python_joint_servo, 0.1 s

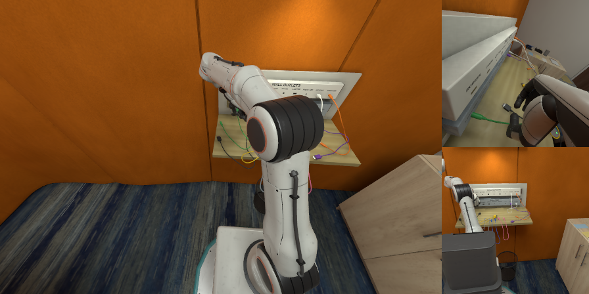R joints -23 23 77 -74 115 92, 642 89 962, 18 -4 -98, -18 -98 0, 4, tips 24 48 155, 26 85 156, 9 62 105, -14 58 93, -31 56 84. Torso joints 353. Base. Camera 20 162 1418, 67 4 -74, 7 -100 0
arm.servo_j([-0.408, 0.407, 1.352, -1.288, 2.001, 1.599])
arm.gripper.move(0.004)
arm.move_thumb(0.024, 0.048, 0.155)
arm.move_index(0.026, 0.085, 0.156)
arm.move_middle(0.009, 0.062, 0.105)
arm.move_ring(-0.014, 0.058, 0.093)
arm.move_little(-0.031, 0.056, 0.084)
torso.move(0.353)
base.move(0.000, 0.000, 0.000)

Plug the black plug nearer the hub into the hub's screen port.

arm.servo_j([-0.367, 0.395, 1.418, -1.268, 2.024, 1.568])
arm.move_thumb(0.025, 0.048, 0.154)
arm.move_index(0.025, 0.085, 0.157)
arm.move_middle(0.009, 0.062, 0.106)
arm.move_ring(-0.014, 0.058, 0.094)
arm.move_little(-0.030, 0.056, 0.084)
